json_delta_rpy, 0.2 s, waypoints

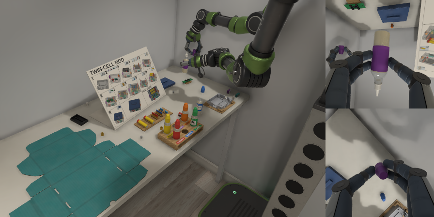R 707 -302 1001, 5 -28 -96, -62 -76 19, 13, tips 0 -15 144, 12 15 146, -12 15 146. L 598 -85 1026, 84 -31 -43, 35 94 0, 25, tips 0 22 145, 12 -20 147, -12 -20 146. Base. Camera -121 891 1545, 55 -61 -57, -73 -69 3

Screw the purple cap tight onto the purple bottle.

{"right": {"position": {"x": -12.9, "y": 42.8, "z": 10.0}, "rotation": {"roll": -10.3, "pitch": -3.4, "yaw": 17.4}, "grip": 0.00, "thumb": {"thumb_x": 0.0, "thumb_y": 15.0, "thumb_z": -6.0}, "index": {"index_x": 0.0, "index_y": -11.4, "index_z": -4.5}, "middle": {"middle_x": 0.0, "middle_y": -13.4, "middle_z": -5.5}}, "left": {"position": {"x": 1.7, "y": 56.5, "z": 0.0}, "rotation": {"roll": -0.3, "pitch": 0.4, "yaw": -0.2}, "grip": 0.08, "thumb": {"thumb_x": 0.0, "thumb_y": -15.5, "thumb_z": -5.7}, "index": {"index_x": 0.0, "index_y": 13.5, "index_z": -4.3}, "middle": {"middle_x": 0.0, "middle_y": 11.6, "middle_z": -3.9}}, "base": {"forward": 0.0, "left": -0.5, "turn_left": 0.0}}
